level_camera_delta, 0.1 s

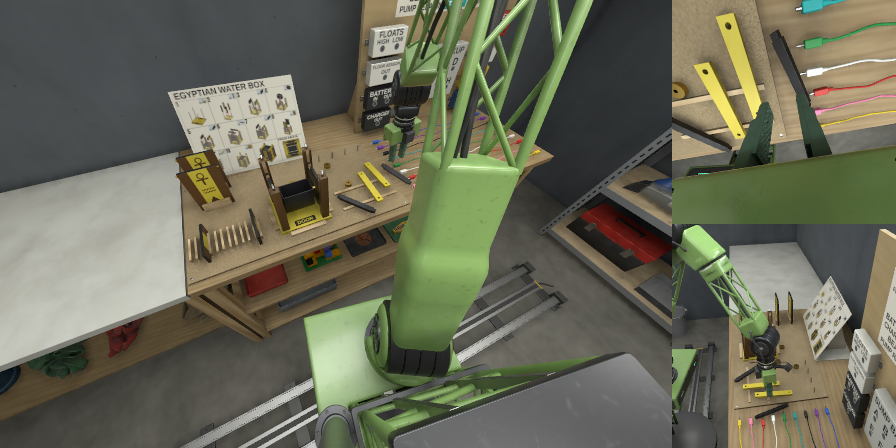R 217 515 670, 6 100 2, 87 -6 48, 31. Camera 599, 0 81 59, 100 0 0

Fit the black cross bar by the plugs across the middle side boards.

R508533524502481498500
